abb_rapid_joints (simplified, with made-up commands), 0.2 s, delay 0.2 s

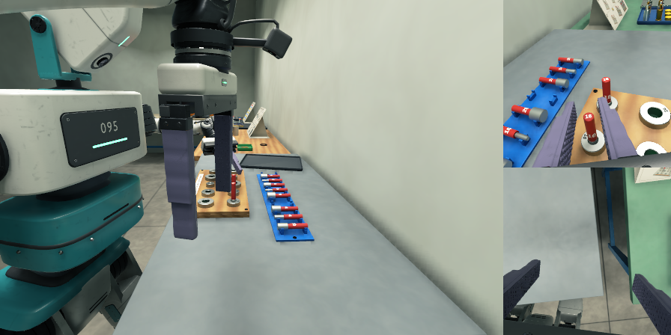R joints 119 37 -90 98 116 -104 64, 420 -160 225, 0 0 -100, 0 -100 0, 128. L joints 104 130 -107 127 -44 57 -69, 321 344 108, 57 -68 -46, -76 -64 1, 31. Torso joints 333. Base. Camera 534 -454 367, -18 94 -29, 98 19 2
T_ROB_R: MoveAbsJ [119.2,37.0,-89.9,97.7,115.9,-103.9,63.9], v10, fine, tool0;
T_ROB_R: g_MoveTo 128.0;
T_ROB_L: MoveAbsJ [103.9,129.6,-107.0,126.8,-44.1,56.6,-69.3], v10, fine, tool0;
T_ROB_L: g_MoveTo 30.8;
Set_torso [332.9];
Set_base [0.0,0.0,0.0];

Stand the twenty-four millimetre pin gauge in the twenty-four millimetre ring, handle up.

T_ROB_R: MoveAbsJ [119.1,37.1,-90.0,97.9,115.9,-103.7,64.0], v10, fine, tool0;
T_ROB_L: MoveAbsJ [92.1,118.8,-86.3,131.5,-55.8,54.2,-33.9], v500, fine, tool0;
Set_torso [334.1];
